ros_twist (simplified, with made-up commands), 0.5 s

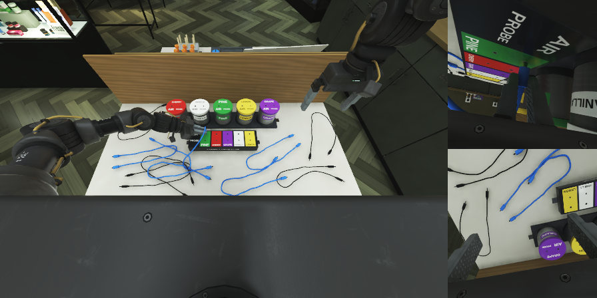R 429 -301 373, 0 0 -100, 0 100 0, 110. L 542 105 75, 22 -76 -61, 96 27 0, 12. Base. Head 0 63. Camera 110 0 710, 46 0 -89, 0 -100 0

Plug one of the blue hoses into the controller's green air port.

right_twist: {linear: {x: 0.000, y: 0.000, z: 0.000}, angular: {x: 0.00, y: 0.00, z: 0.00}}
right_gripper: {position: 0.110}
left_twist: {linear: {x: 0.000, y: 0.001, z: -0.022}, angular: {x: 0.02, y: 0.00, z: -0.01}}
left_gripper: {position: 0.000}
cmd_vel: {linear: {x: 0.000, y: 0.000}, angular: {z: 0.000}}
head: {pan: 0.00, tilt: 0.00}
